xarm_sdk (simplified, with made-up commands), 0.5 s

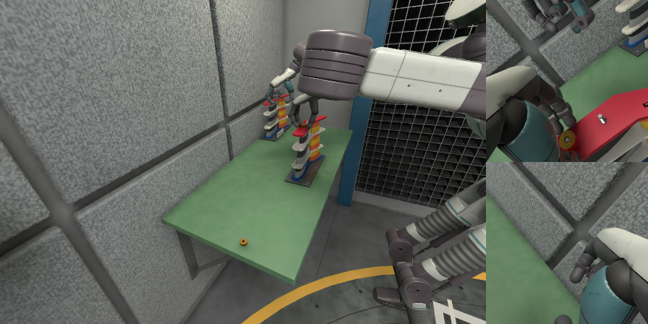R 713 -298 1124, -1 0 -100, 99 17 -1, 31, tips 24 22 136, 24 94 137, 9 54 93. L 584 -158 1069, 0 -1 -100, -94 34 0, 34, tips 21 -31 153, 34 -85 154, 9 -85 154. Base. Camera 545 826 1422, 29 -82 -49, -95 -29 -8
right.set_servo_cartesian([712.7, -297.6, 1123.7, -179.6, 0.1, 99.8])
right.set_gripper_position(224)
right.move_thumb(23.7, 22.2, 136.1)
right.move_index(23.9, 94.1, 137.5)
right.move_middle(8.8, 53.9, 92.7)
left.set_servo_cartesian([584.0, -157.9, 1069.3, -179.9, -0.5, -110.1])
left.set_gripper_position(242)
left.move_thumb(21.1, -30.8, 152.9)
left.move_index(33.8, -85.0, 154.3)
left.move_middle(9.4, -85.0, 154.2)
base.move(0.0, 0.0, 0.0)

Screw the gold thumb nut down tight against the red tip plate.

right.set_servo_cartesian([712.9, -298.2, 1123.5, -179.7, 0.1, 99.8])
right.move_thumb(23.7, 22.2, 136.0)
right.move_index(23.9, 94.0, 137.5)
right.move_middle(8.8, 54.0, 92.8)
left.set_servo_cartesian([583.4, -158.2, 1069.4, -179.6, -0.1, -68.9])
left.move_thumb(21.1, -31.1, 152.9)
left.move_index(33.7, -85.5, 154.2)
left.move_middle(9.4, -85.1, 154.1)
